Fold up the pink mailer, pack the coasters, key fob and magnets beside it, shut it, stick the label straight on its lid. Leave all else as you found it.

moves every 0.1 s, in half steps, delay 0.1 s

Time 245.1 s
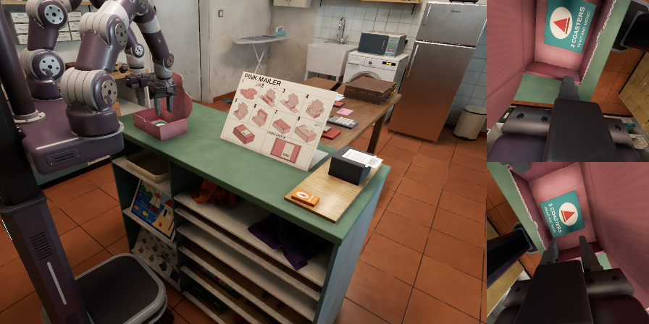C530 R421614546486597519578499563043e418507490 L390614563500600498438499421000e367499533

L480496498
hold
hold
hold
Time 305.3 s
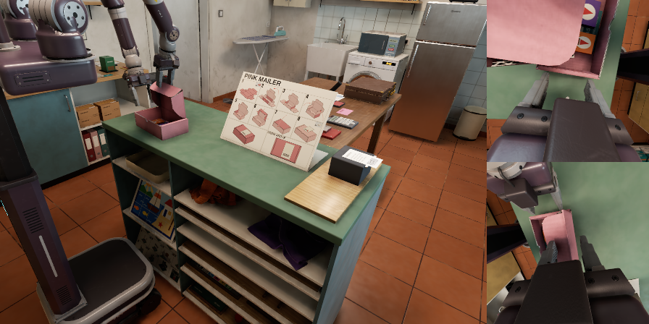C530 R417592572479596518568501573046e410487518 L392619576525594475431499428070e363499574

hold
hold
R502506498502500498500
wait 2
L502500498
hold
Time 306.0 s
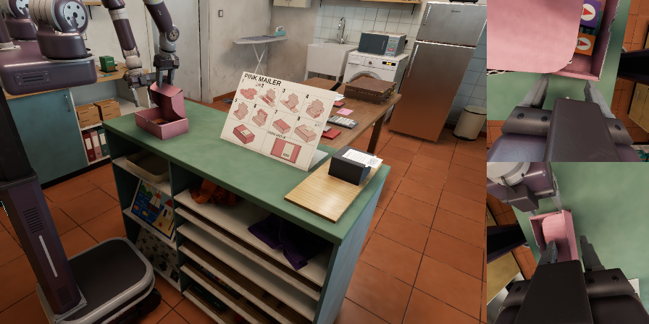C530 R417592572479596518568501573046e410487518 L392619575525594476431499428070e363499574

hold
hold
L500504498
L500510498
L500516496502500500500
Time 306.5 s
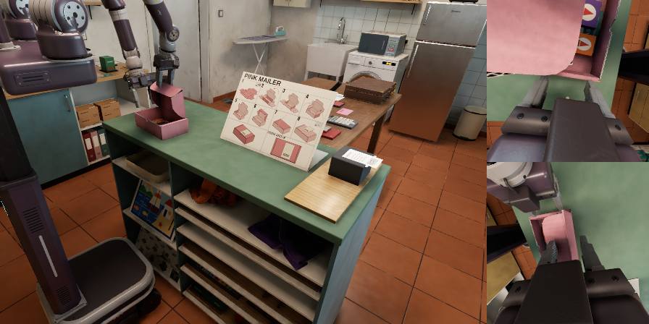C530 R417592572479596518568501573046e410487518 L393620575525594476431499428070e363499574

L500522496
L500522498
L498520498
L500518498
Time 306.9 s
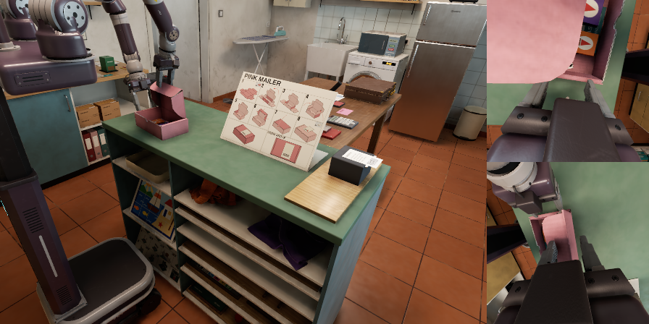C530 R417592572479596518568501573046e410487518 L393624574525594476431500428070e364503574

R502506500 L500520498
hold
hold
R498508498502502498500 L498520500
R491510495
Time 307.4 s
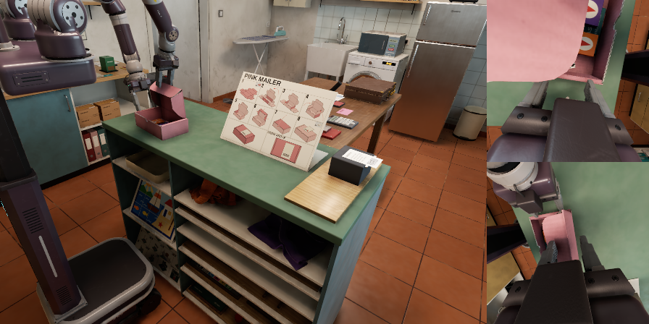C530 R417593572479596519568500573046e410487518 L393624574526593475431500428070e364504574

R479516490502502496500
R471522487505504494500
R468528484507504495500
R468530482507504495500
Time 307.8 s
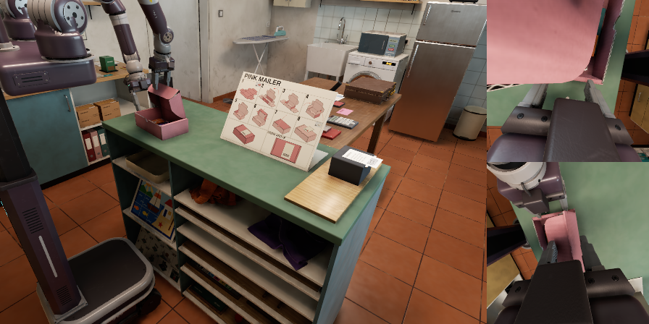C530 R413595569482596521570497572046e407486518 L393624574526593475431500428070e363504575

R472534481507502495503
R474536481507502495503
R476540485507502495500
R479542486507502495504
